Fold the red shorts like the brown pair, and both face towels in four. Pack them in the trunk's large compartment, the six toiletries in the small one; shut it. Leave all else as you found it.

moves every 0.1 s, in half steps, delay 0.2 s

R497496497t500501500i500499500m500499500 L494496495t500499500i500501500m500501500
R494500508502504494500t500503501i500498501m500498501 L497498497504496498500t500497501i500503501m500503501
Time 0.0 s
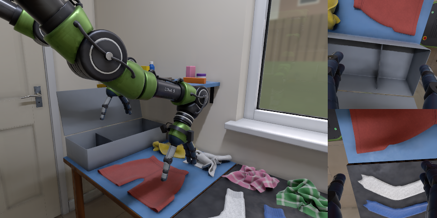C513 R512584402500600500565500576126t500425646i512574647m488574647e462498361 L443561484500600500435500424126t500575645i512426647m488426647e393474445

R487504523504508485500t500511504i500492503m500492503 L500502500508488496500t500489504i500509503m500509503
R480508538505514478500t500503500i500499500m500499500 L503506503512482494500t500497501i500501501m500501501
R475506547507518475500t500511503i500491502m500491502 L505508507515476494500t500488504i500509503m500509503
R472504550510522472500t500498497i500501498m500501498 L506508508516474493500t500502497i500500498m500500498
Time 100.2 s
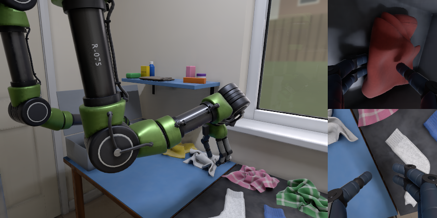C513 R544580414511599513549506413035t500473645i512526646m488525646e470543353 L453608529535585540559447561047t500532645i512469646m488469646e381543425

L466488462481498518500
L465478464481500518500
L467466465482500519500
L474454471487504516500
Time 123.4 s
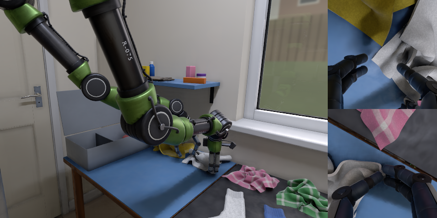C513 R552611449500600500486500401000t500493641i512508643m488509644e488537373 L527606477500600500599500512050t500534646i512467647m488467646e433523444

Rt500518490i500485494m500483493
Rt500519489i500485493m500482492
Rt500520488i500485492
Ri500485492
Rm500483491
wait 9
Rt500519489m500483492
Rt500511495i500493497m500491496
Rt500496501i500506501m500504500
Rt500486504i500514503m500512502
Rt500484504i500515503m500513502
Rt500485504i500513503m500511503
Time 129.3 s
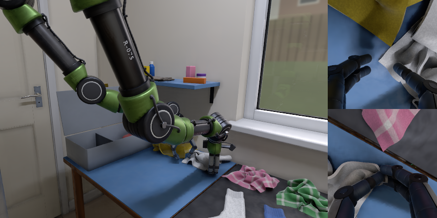C513 R552613450500600500486500401000t500496641i512505644m488507644e489536374 L523610476500600500600500510034t500526645i512475646m488474646e429526442

Lt500502501
Li500497501
Li500498500
hold
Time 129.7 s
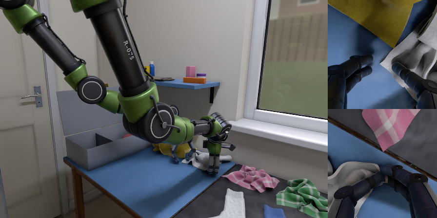C513 R552613450500600500486500401000t500496641i512505644m488507644e489536374 L522612476500600500600500510036t500527646i512474647m488474647e430526443

hold
L497500500
L497502500
L497504500
hold
L498502499
L498504499
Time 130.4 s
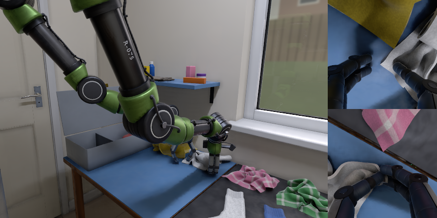C513 R552613450500600500486500401000t500496641i512505644m488507644e489536374 L522613476500600500600500510036t500527646i512474647m488474647e430526443

hold
L497504497
L496504499
hold
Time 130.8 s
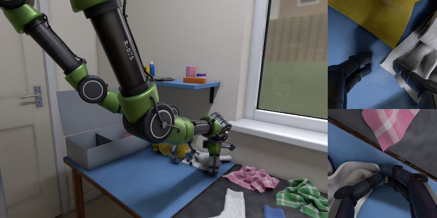C513 R552613450500600500486500401000t500496641i512505644m488507644e489536374 L522614476500600500600500510036t500527646i512474647m488474647e430525443

hold
Lt500501500
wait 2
R497486495501498498500
R495474491
R493464484500496500500
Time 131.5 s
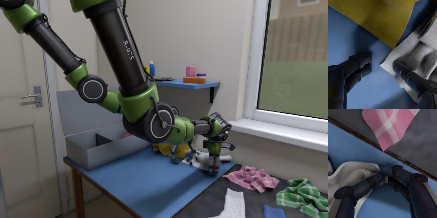C513 R552613450500600500486500401000t500496641i512505644m488507644e489536374 L523614476501600500600499510036t500527645i512474647m488474647e430525443

R491460480500494500500
R488460477500494500500
R486464473500492500500 Lt500502501
R483468471500492500500
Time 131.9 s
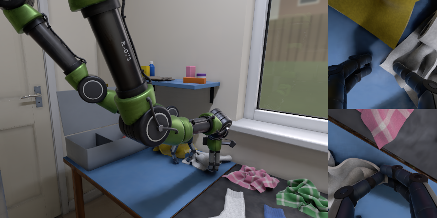C513 R551607447500600500489500401000t500496641i512505644m488507644e486538371 L522614476501600500600499510036t500527645i512474647m488474647e430525443

R481470466500490500500
R479474462500490500500 L496504499
R477478461500490500500
R475482461500492500500 L496502499
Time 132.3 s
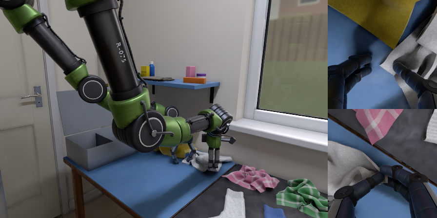C513 R549602442501600500494500400000t500496641i512505644m488507644e483540367 L522614476501600500600499510036t500527645i512474647m488474647e430525443

R477486465500492500500
R483492473
R490496484
hold
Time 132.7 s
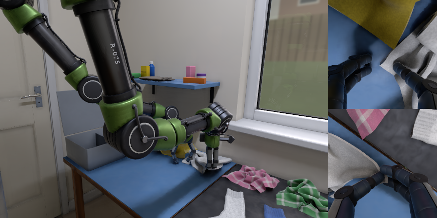C513 R546600437501600501498501400000t500496641i512505644m488506644e479541363 L522614476501600500600499510036t500527646i512474647m488474647e430525443

R497498497499500502500
hold
Lt500502500
hold
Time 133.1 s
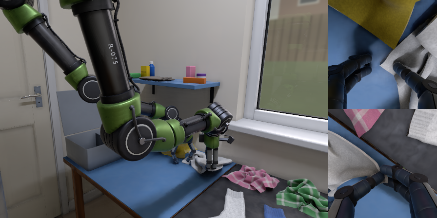C513 R545600436500600500499500400000t500496641i512505644m488506644e478541362 L522614476501600500600499510036t500527646i512474647m488474647e430525443

R498496493500498500500
R497494487500496500500
R496490479500494500500
R496488476500492500500
R496488473500490500500 Lt500502501
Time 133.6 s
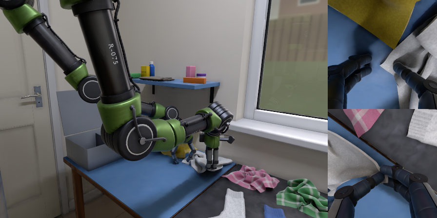C513 R545600434500600500500500400000t500496641i512505644m488506644e478542362 L522614476501600500600499510036t500527645i512474647m488474647e430525443

R497488472500490500500
R496490473500492500500
R496490476500494500500
R497494482500496500500
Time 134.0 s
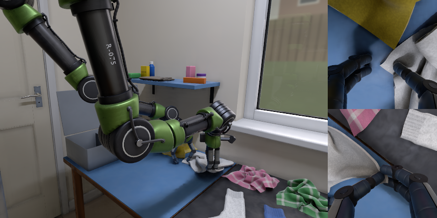C513 R545598430500600500505500400000t500496641i512505644m488506644e477542360 L522614476501600500600499510036t500527645i512474647m488474647e430525443

R498494490
hold
hold
hold
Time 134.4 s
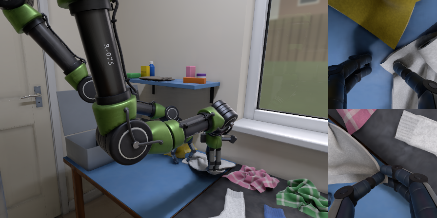C513 R545597428500600500507500400000t500496641i512505644m488506644e476542359 L522614476501600500600499510036t500527645i512474647m488474647e430525443

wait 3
L498492499502504501500t500503501i500498500m500498500
L498484499502508501500t500506501i500496500m500496500
L500478500502512501500
L504476501500514500500t500504500
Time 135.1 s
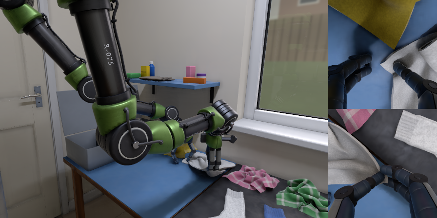C513 R545597428500600500507500400000t500496641i512505644m488506644e476542359 L522613476500600500600500509038t500528646i512473647m488474647e430526443

L512480502500520500500t500500499i500499500
L519488502500524500500
L517496501500524500500
L513504500500520500500t500499500
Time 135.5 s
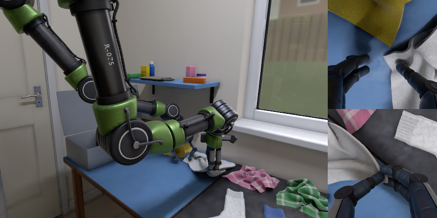C513 R545597428500600500507500400000t500496641i512505644m488506644e476542359 L524610476500600501600500500045t500532646i512470647m488471647e432524444

L506512499
L502518501
hold
L497508500
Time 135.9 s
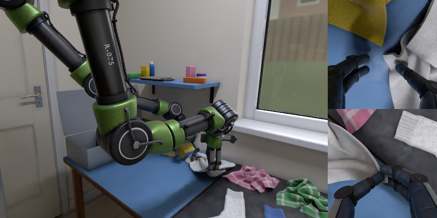C513 R545597428500600500507500400000t500496641i512505644m488506644e476542359 L526611476500600501599500490044t500531646i512470647m488470647e436520446

hold
hold
hold
hold
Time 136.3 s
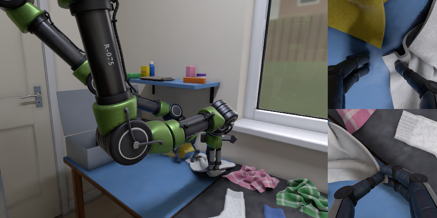C513 R545597428500600500507500400000t500496641i512505644m488506644e476542359 L526613476500600501599500490044t500531646i512470647m488470647e437519447

L496500499
L496504499
L497506500
L497508500
L496508499
L496506499
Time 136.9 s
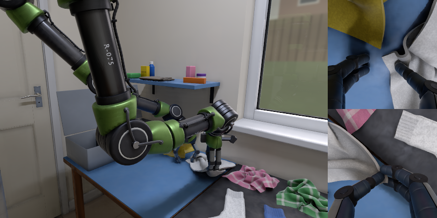C513 R545597428500600500507500400000t500496641i512505644m488506644e476542359 L526614476500600501599500490043t500530645i512470647m488470647e438518447

hold
Lt500502501
L493504499t500503501
hold
hold
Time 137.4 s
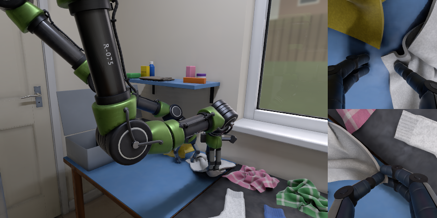C513 R545597428500600500507500400000t500496641i512505644m488506644e476542359 L527614476501600501599499490042t500529645i512470647m488470647e438518447

Lt500504501
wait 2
R497500497 L486504491t500504501
R494500495 L477504484
R488498493 L468504476
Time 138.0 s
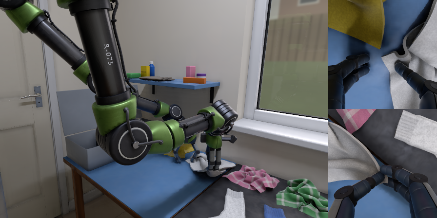C513 R545597428500600500507500400000t500496641i512505644m488506644e476542359 L526614476501600501599499490043t500530645i512470647m488470647e437519447

R485498490 L461504471
R482498490 L457504470
R482498490 L454504471t500499501
R481498492 L453504472t500498500
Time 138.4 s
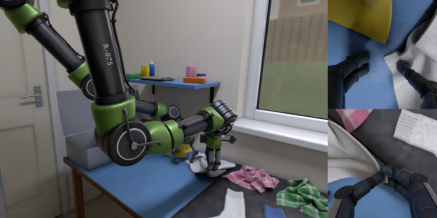C513 R543597427500600500507500400000t500496641i512505644m488506644e474543358 L523614473501600501599499490047t500534646i512470647m488470647e430526443

R479498491 L452504474t500497500
R475498493 L451504475t500497500
R472498493 L448504478t500497500
R471498494 L447504480t500497500
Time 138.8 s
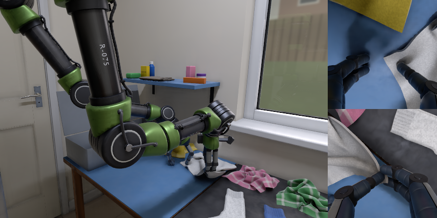C513 R541597425500600500507500400000t500496641i512505644m488506644e472543356 L517614469501600501599499490046t500534646i512470647m488470647e421532439

R470496496500498500500 L444504483t500497500
R467498496 L443504487
R467498496 L444504490t500497500
R466496498 L447504493t500497499
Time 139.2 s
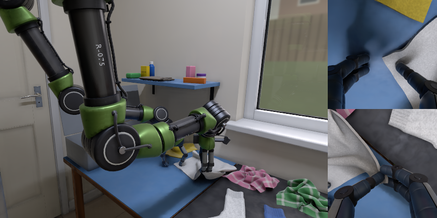C513 R536597424500600500507500400000t500496641i512505644m488506644e468543354 L509614466501600501599499490044t500532646i512470647m488470647e413536435

R467496499 L448504494
R467496499 L450504498
R472498500 L454504499
R477500500 L466504501t500501500
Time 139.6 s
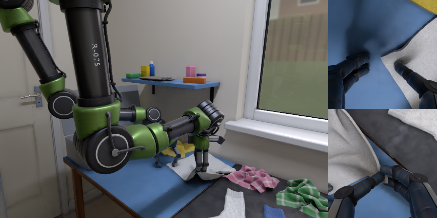C513 R531596424500600500508500400000t500496641i512505644m488506644e465544351 L502614465501600501599499490042t500529645i512470647m488470647e405539433

hold
hold
hold
Lt500500501
